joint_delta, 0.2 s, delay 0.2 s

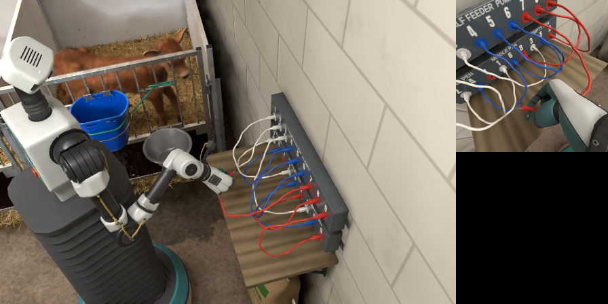R joints -1 7 125 -11 -85 99, 448 -293 129, 63 36 -69, 19 -93 -31, 3, tips 15 34 125, 16 58 127, 7 46 63, -11 44 55, -22 42 51. Torso joints 427. Base. Camera -142 -1088 1350, 40 54 -74, 76 -64 -5

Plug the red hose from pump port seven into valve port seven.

R598451411393409606497t503518494i503480492m500500500r500500500l501500500 B500500500
